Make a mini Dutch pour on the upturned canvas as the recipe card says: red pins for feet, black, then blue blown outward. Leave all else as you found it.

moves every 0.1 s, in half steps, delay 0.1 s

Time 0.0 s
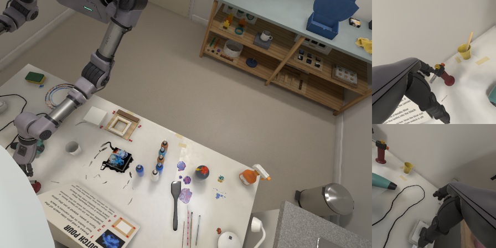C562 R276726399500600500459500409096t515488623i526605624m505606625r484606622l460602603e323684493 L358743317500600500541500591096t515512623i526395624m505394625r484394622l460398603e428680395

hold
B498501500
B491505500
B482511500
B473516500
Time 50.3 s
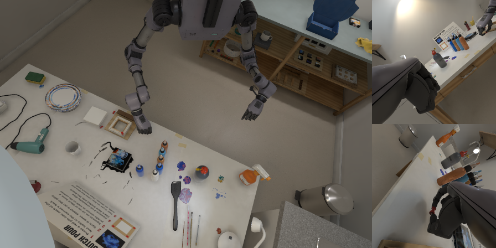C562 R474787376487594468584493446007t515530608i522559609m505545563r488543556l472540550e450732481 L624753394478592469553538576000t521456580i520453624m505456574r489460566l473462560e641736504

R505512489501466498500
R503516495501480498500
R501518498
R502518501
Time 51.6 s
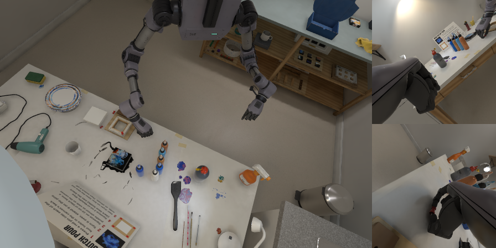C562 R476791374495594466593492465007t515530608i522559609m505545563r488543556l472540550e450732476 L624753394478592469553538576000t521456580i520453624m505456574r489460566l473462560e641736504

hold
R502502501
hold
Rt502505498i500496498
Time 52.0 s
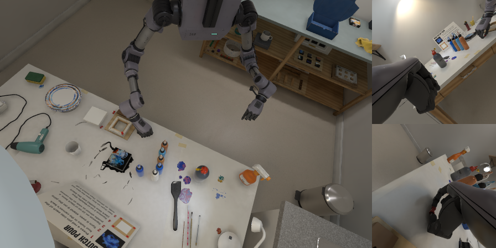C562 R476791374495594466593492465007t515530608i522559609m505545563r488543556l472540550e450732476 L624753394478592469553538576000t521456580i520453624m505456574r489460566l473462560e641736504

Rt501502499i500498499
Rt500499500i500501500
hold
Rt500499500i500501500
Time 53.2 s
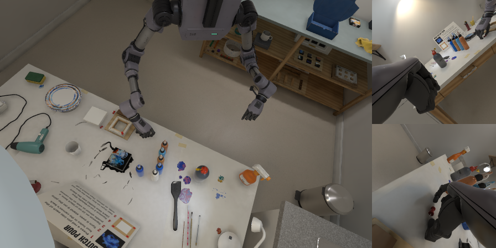C562 R476791374495594466593492465026t515518608i523575609m505543572r489540564l473538558e450732476 L625753394478592469553538576000t521456580i520453624m505456574r489460566l473462560e641736504

Rt501504500i500496499m500500501r500500501
Rt501506500i500495499m500500497r500500498l500500498
Rt501507499i500494498r500500497
Rt501507499i500495499m500500497r500500497
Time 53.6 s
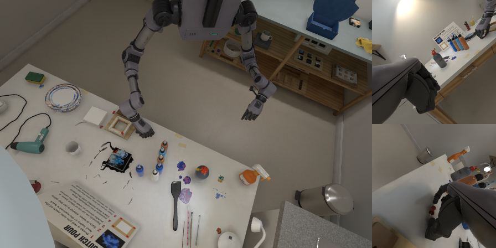C562 R476791374495594467593493465018t516523607i523569608m505543571r489540564l473538557e450732476 L624753394478592469553538576000t521456580i520453624m505456574r489460566l473462560e641736504

Rm500500497r500500497l500500498
Rt500496501i500503502m500500504r500500503l500500503
Rt499493502
Rt499492502
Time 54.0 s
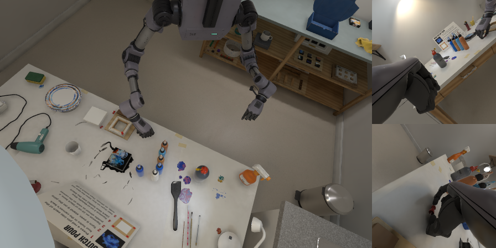C562 R476791374495594467593492465017t516524607i523569609m505543573r489540565l473538559e450732476 L625753394478592469553538576000t521456580i520453624m505456574r489460566l473462560e641736504

Ri500502501m500501501
Rt500496502i500502501
hold
R497498501
R497494501i500501500
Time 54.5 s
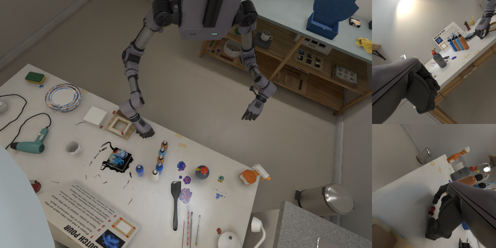C562 R476791374495594467593492465022t515521609i523572610m505544574r489540566l473538559e450732476 L625753394478592469553538576000t521456580i520453624m505456574r489460566l473462560e641736504

R500488500
R500482500t500501500i500499500
R500484500t500502499i500499500
R500488500t500503499
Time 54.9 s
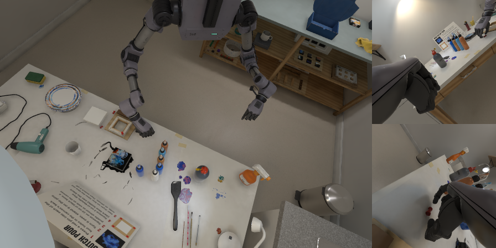C562 R476788374495594466593492465022t515520609i523571610m505544574r489540566l473538559e448731476 L624753394478592469553538576000t521456580i520453624m505456574r489460566l473462560e641736504

hold
hold
hold
R500498500499506502500t500502500i499496500
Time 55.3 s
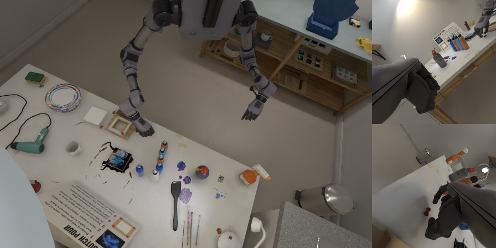C562 R476787374495594466593492465021t515522609i523571610m505544574r489540566l473538559e448731476 L625753394478592469553538576000t521456580i520453624m505456574r489460566l473462560e641736504

R500498500498516504500t500504500i499495500
R503500504496530507500i499495500
R503498504495542511500t500503500i499496500
R505498504494548513500
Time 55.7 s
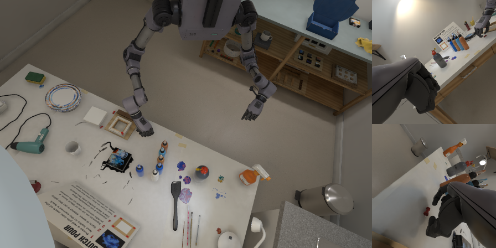C562 R475787375483593467584496446014t515526609i523565610m505544574r489540566l473538559e455735482 L624753394478592469553538576000t521456580i520453624m505456574r489460566l473462560e641736504

R504496502494552513500t500502500
R504496502493554514500t500499499
R503496504495554515500t501501499i500497499m500500499r500500499l500500499
R503498504495554515500t501500500i500501500m500499500r500500501l500499500
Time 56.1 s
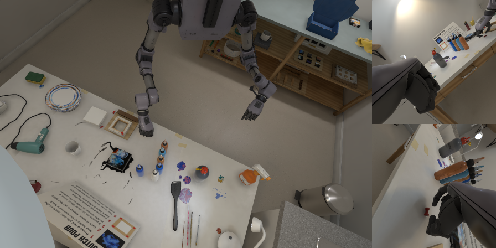C562 R475786376463589474557500418012t516527608i522563610m505544574r489540566l473538559e474742487 L625753394478593469553538576000t521456580i520453624m505456574r489460566l473462560e641736504

R502496501494554517500t500501500i500500499m500499500
R503496499494552517500t499501500i500502500m500500501r500500501l500500501
R502498501493554514500
R500498500493554514500t500501500
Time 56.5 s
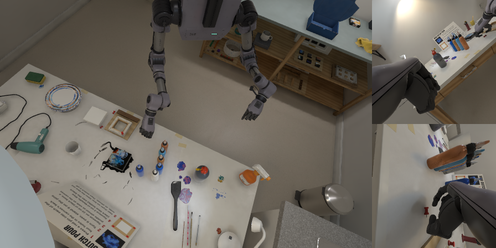C562 R475785377447584489520500402011t515528608i522564609m505543575r489540566l473537560e492744485 L625753394478593469553538576000t521456580i520453624m505456574r489460566l473462560e641736504

R500496500495554515500
R501496498495554515500
R501496498495554515500
R499496497495552515500
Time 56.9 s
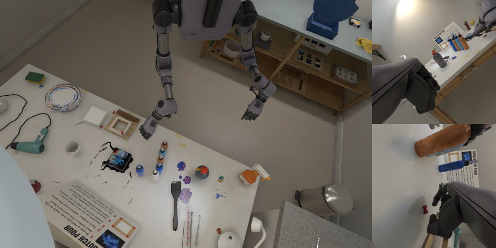C562 R474784378438578510480496402010t516529608i522564609m505543575r489540566l473538560e502744477 L625753394478593469553538576000t521456580i520453624m505456574r489460566l473462560e641736504

R499496497495552515500
R498496499495550515500
R498496499496546513500
R498498499496534509500
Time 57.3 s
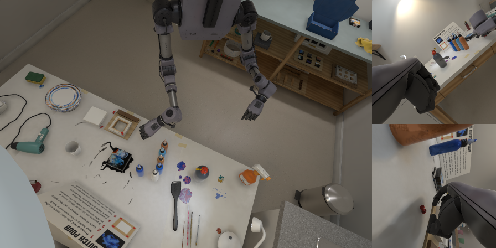C562 R474783378437572530447488416010t516529608i522564609m505543575r489540566l473538560e507742464 L625753394478592469553538576000t521456580i520453624m505456574r489460566l473462560e641736504

R498498499497524505500
hold
hold
hold
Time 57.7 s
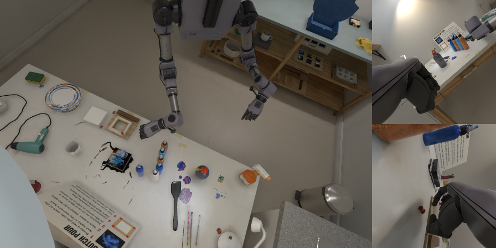C562 R474783378439571536438486423010t516529608i522564609m505543575r489540566l473538560e508741460 L625753394478592469553538576000t521456580i520453624m505456574r489460566l473462560e641736504

R498510499
R499518497
R500524500
R500526500500502500500
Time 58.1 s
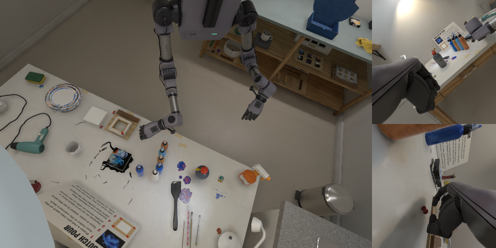C562 R474786378439571536438486423010t516529608i522564609m505543575r489540566l473538560e507741459 L625753394478592469553538576000t521456580i520453624m505456574r489460566l473462560e641736504

R500522500
R500514500
R500506500
hold
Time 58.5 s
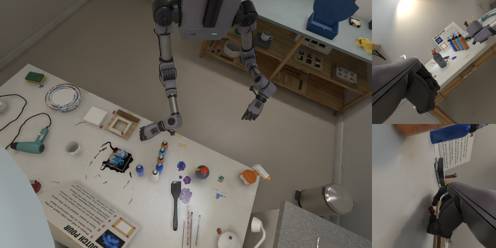C562 R474790378439571536438486423010t516529608i522564609m505543575r489540566l473538560e507740458 L625753394478592469553538576000t521456580i520453624m505456574r489460566l473462560e641736504

hold
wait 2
R500502500
R500506500
R500508500
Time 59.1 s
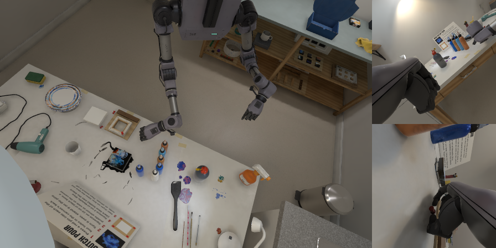C562 R474790378439571536438486423010t516529608i522564609m505543575r489540566l473538560e507740458 L625753394478592469553538576000t521456580i520453624m505456574r489460566l473462560e641736504

R500508500
R500500500
hold
R502500501
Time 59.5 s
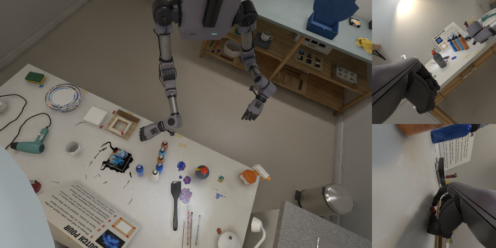C562 R473790378439571536438486423010t515529608i522564609m505543575r489540566l473538560e507740458 L625753394478592469553538576000t521456580i520453624m505456574r489460566l473462560e641736504

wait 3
Rt500502500i500498500
Rt500505500i500495500
hold
Ri500495500
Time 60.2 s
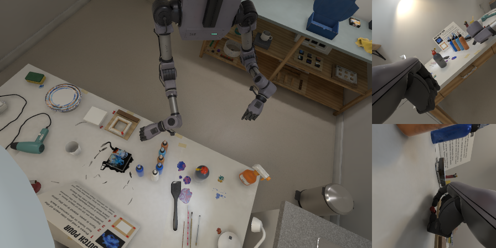C562 R474790378439571536438486423004t516533608i522560609m505543575r489540566l473538560e507740458 L624753394478592469553538576000t521456580i520453624m505456574r489460566l473462560e641736504

Rt500502500i500495500
Ri500495500
Rt500502500i500495500
Rt500499500i500499500
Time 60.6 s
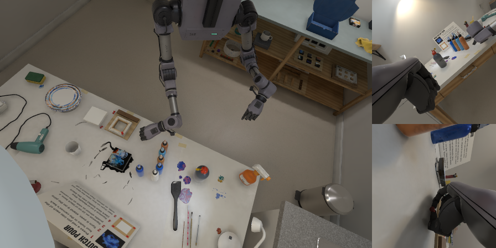C562 R474790378439571536438486423001t515534608i522556610m505543575r489540566l473538560e507740458 L624753394478592469553538576000t521456580i520453624m505456574r489460566l473462560e641736504

Rt501502499i500498499m500500499r500500499l500500499
Rt501505497i500496497m500500497r500500497l500500497
Rt501506497i500495497
Rm500500497r500500497l500500497
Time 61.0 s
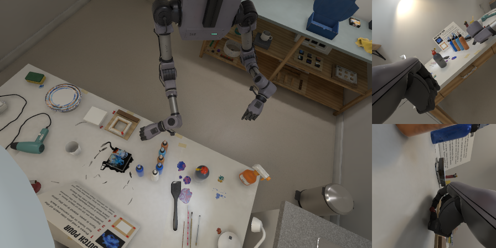C562 R474790378439571536438486423001t515534608i522556609m505544572r489540564l473538558e507740458 L624753394478592469553538576000t521456580i520453624m505456574r489460566l473462560e641736504

Rt501507497i500493496m500500497r500500497l500500498
Rm500500497r500500497l500500498
Rm500500497r500500497l500500498
R500500500m500500497r500500497l500500498
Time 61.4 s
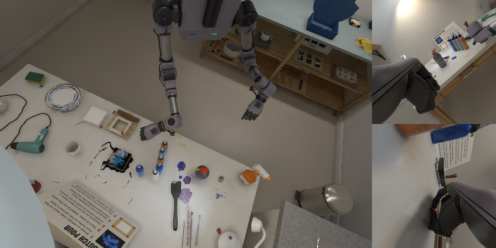C562 R474790378439571536438486423001t515534608i522556609m505544568r489540560l473538555e507740458 L624753394478592469553538576000t521456580i520453624m505456574r489460566l473462560e641736504

hold
R502496501i499494497m500500497r500501498l500501498
R501488503t501504498i500496498m500500497r500501498
R500482500t501503499i500497499m500501498r500502499l500501499
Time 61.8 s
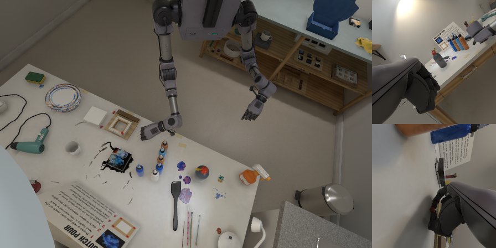C562 R474789378439571536438486423001t515534608i522556610m505544565r488541557l473538552e507740458 L625753394478592469553538576000t521456580i520453624m505456574r489460566l473462560e641736504

R498476499m500501500r500501501l500501500
R500474500m500500502l500501501
R500478500l500500501
R500484500
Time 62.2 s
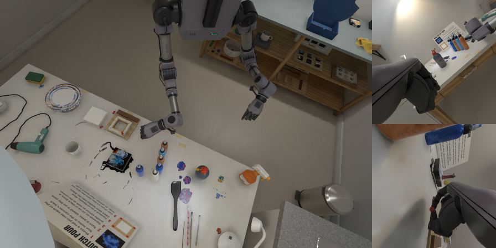C562 R474784378439571536438486423001t515534608i522556610m505544566r488542558l472539553e508741459 L625753394478592469553538576000t521456580i520453624m505456574r489460566l473462560e641736504

R500490500
hold
hold
R504492493500496496500
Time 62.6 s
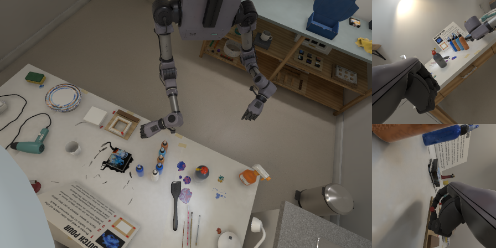C562 R474783378439571536438486423001t515534608i522556610m505544566r488542558l473539553e508741459 L625753394478593469553538576000t521456580i520453624m505456574r489460566l473462560e641736504

R511478483502492487500t501504499i500496498r500500501
R519460469502488479500i500495497r500500501
R526446457502484470500t501505498m500500499r500500499
R532436449502482465500i500494497l500501499
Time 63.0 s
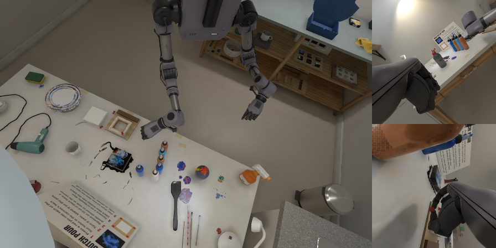C562 R478775372448579532443496418001t515534609i522556610m505544566r488542559l473539553e509740457 L625753394478592469553538576000t521456580i520453624m505456574r489460566l473462560e641736504

R534432445502480463500t501507497m500501498r500501498
R533434447502480463500i499493496m500501498l500501498
R527440453503482466500t501508496i499492495r500501499
R519458467503486475500t502507497i500493496m500500499r500500499
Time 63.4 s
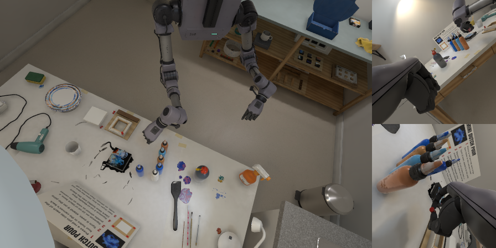C562 R485762361466590527457511410001t515534609i522556610m505545564r488543557l472540551e509736447 L625753394478592469553538576000t521456580i520453624m505456574r489460566l473462560e641736504

R513472478502490483500t502506497
R507488490t502505498i500495497
hold
Rm500500501r500500501
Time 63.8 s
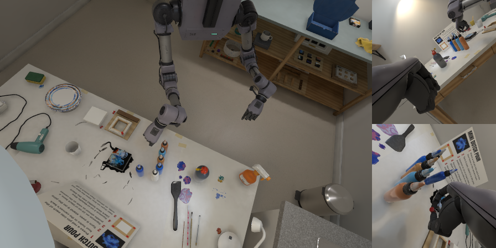C562 R487758357472592527462515409001t515534609i522556610m505545563r488543556l472540551e508735443 L625753394478592469553538576000t521456580i520453624m505456574r489460566l473462560e641736504

Rl500500501
B500500499
B500497493
B499493481
R496498500 B498488467
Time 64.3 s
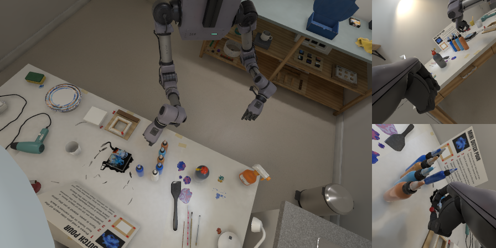C562 R485759358473592527460515409001t515534609i522556610m505545564r488543557l472540552e505735444 L623753393478593470554538575000t521456580i520453624m505456574r489460566l473462560e640736502

B497483455
B497479444
B496476436
B495474431
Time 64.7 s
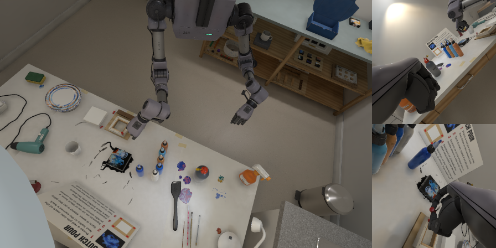C562 R456758369477592531448515416001t515534609i522556610m505545564r488543557l472540552e488735452 L598753383473593473565538566000t521456580i520453624m505456574r489460566l473462560e630736487

B495472426
R499500502500500500500 B495472425
B495473427
B495475431
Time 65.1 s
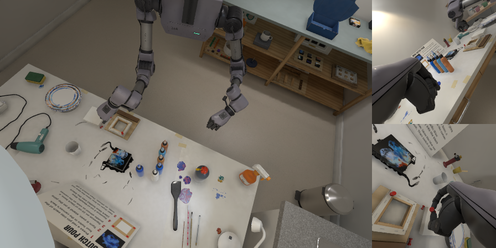C562 R417758393484592535430515430001t515534609i522556610m505545564r488543557l472540552e466735467 L558753376468593480578538550000t521456580i520453624m505456574r489460566l473462560e612736470

B496478439
B497481448
B498485460
B498490473
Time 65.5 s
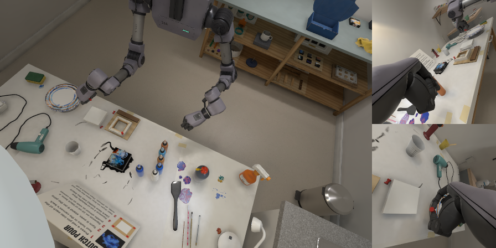C562 R391758418491592537419515443001t515534609i522556610m505545564r488543557l472540552e453735481 L527753376465593486585538536000t521456580i520453624m505456574r489460566l473462560e598736460

B499495486
hold
hold
hold
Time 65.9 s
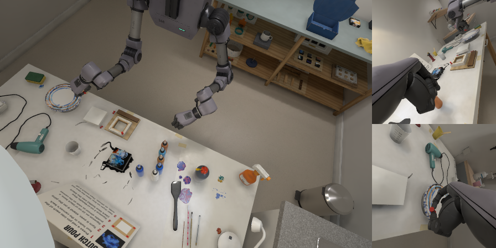C562 R387758424492592537417515446001t515534609i522556610m505545564r488543557l472540552e452735483 L520753377464593487587538533000t521456580i520453624m505456574r489460566l473462560e596736459

hold
R500500500
R512502495496496494500
R527506486493492488500
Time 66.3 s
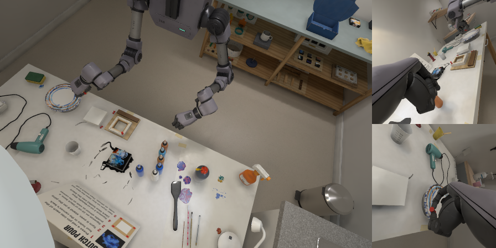C562 R387758424492593537417515446001t515534609i522556610m505545564r488543557l472540552e452735483 L521753377464592487587538533000t521456580i520453624m505456574r489460566l473462560e596736459

R545512480488488479500
R566516470484482470500 L497500501
R578518465479478465500 L486502502500506500500
R581520462476476462500t501507497i499494496 L467506504500514500500
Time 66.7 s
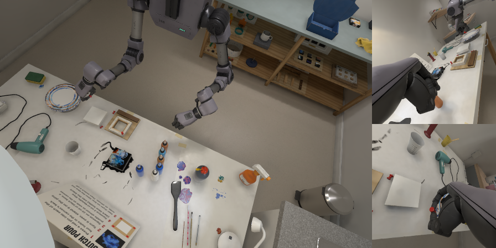C562 R399761418506596527428523435001t515534609i522556610m505545564r488543557l472540552e456736484 L520753377464593487587538532000t521456580i520453624m505456574r489460566l473462560e594737458

R580522459477476460500i499493496m500500499r500500499l500500499 L438512508499524502500
R580520459477476460500t501508496i499492495 L416516512501534503500
R580520459476476459500t502509496i499491495 L403518512501540503500
R580522459476476459500t502510495i499490494 L398518512499542502500
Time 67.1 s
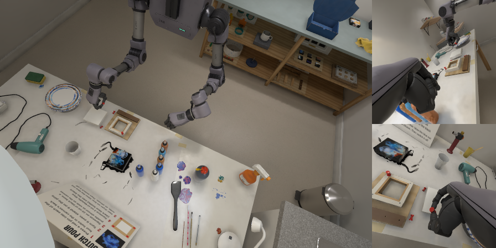C562 R418766408530594514449528419001t515534609i522555610m505545563r488543556l472540551e459737486 L505756380461592495591539513000t521456580i520453624m505456574r489460566l473462560e573741454

R583524458476476459500 L395520515499544502500
R583524458477476460500 L395518515502544501500
R583526458477476460500 L393518514502544501500
R581526457476478462500 L394518512499542502500
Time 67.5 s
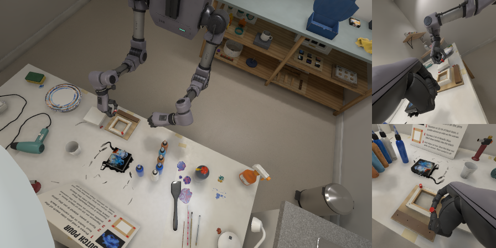C562 R437771399555584507474525407001t515534609i522555610m505545563r488543556l472540551e459737486 L482761383460591509590541483000t521456580i520453624m505456574r489460566l473462560e546737445

R566526466479482465500 L397520514499540502500
R553528473485486472500 L403522517499538502500
R530528484490492484500 L421522517499530502500
R518528491493496492500 L437524514500522500500
